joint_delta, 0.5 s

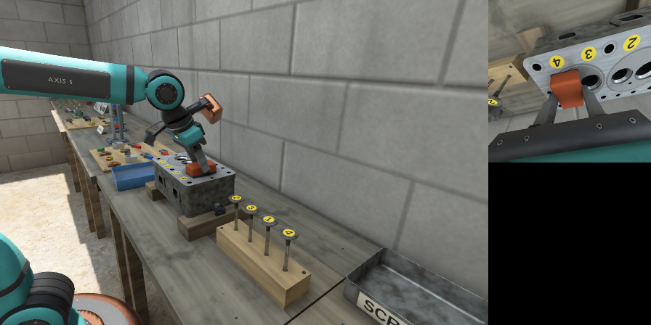R joints 17 -24 122 6 60 -15, 480 -108 967, 40 -3 -92, 8 100 0, 45. Camera 113 -705 1233, 62 70 -35, 75 -66 3

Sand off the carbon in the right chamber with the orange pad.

R427494506460497588490
